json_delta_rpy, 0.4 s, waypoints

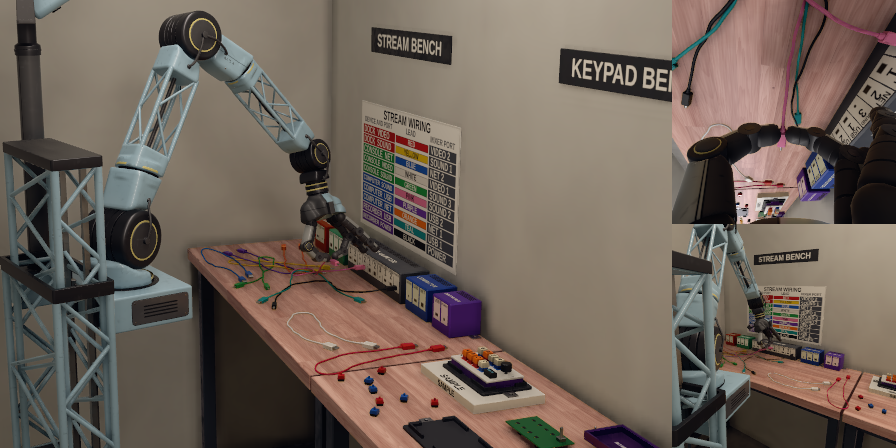R 651 6 105, 7 -26 -96, 99 -11 11, 5, tips 0 -16 158, 30 114 165, 0 12 160, -30 116 164. Base. Camera -899 -2158 818, 57 79 -23, 81 -58 1

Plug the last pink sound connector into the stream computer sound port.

{"arm": {"position": {"x": -31.2, "y": -30.4, "z": 67.8}, "rotation": {"roll": -0.2, "pitch": 0.1, "yaw": 30.2}, "grip": 0.00, "thumb": {"thumb_x": 0.0, "thumb_y": 7.5, "thumb_z": -3.9}, "index": {"index_x": 0.0, "index_y": -6.9, "index_z": 4.4}, "middle": {"middle_x": 0.0, "middle_y": -11.6, "middle_z": -6.2}, "ring": {"ring_x": 0.0, "ring_y": -1.8, "ring_z": 1.6}}, "base": {"forward": 0.1, "left": 0.0, "turn_left": 0.0}}
